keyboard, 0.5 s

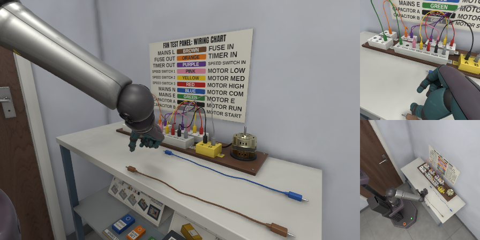R -134 222 531, -46 83 31, 56 0 83, 12, tips 15 27 124, 15 66 125, 7 43 74, -10 40 67, -22 39 59. Base. Camera 302, 0 25 97, 100 0 0

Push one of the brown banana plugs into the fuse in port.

> a5 f48 s9 i2 j3
